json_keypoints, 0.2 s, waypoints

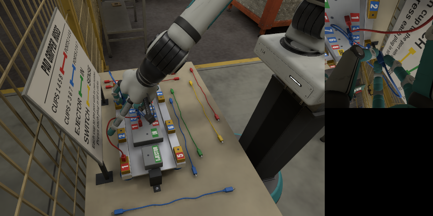R 705 71 241, 40 -38 -83, 58 -60 55, 16, tips 0 -14 146, 112 -37 129, 11 12 147, -11 12 147, -113 -37 129. Base. Camera 698 517 668, -16 -67 -73, -97 23 1
{"arm": {"points": [657.1, 117.1, 341.1, 695.2, 81.9, 231.4, 715.7, 60.7, 251.1], "thumb": [0.0, -14.2, 146.4], "index": [112.4, -36.5, 129.4], "middle": [11.1, 12.1, 147.4], "ring": [-11.3, 12.3, 147.4], "little": [-112.6, -36.7, 129.4]}, "base": [0.0, 0.0, 0.000]}

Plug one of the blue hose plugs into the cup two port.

{"arm": {"points": [678.4, 124.0, 299.6, 715.2, 89.9, 188.8, 738.1, 66.3, 210.8], "thumb": [0.0, -14.8, 146.7], "index": [112.4, -36.7, 129.8], "middle": [-18.4, 7.1, 132.4], "ring": [18.2, 6.2, 132.2], "little": [-113.0, -36.4, 129.0]}, "base": [0.0, -0.2, 0.000]}
